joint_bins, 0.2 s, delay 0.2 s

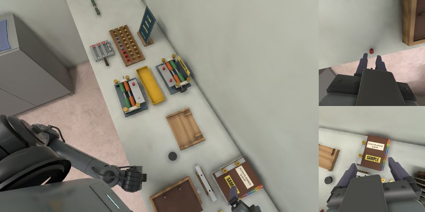R joints -34 -7 24 135 -43 -61 24, 330 -300 202, 57 0 -82, 0 -100 0, 94. L joints -13 35 -71 120 15 -83 11, 97 80 67, 0 0 -100, -75 -66 0, 27. Torso joints 595. Base. Head 42 69. Camera 202 37 902, 27 24 -93, 66 -75 0

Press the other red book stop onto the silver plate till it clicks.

128 128 128 128 128 128 128 255 128 128 128 128 128 128 128 72 128 128 128 128 128 128
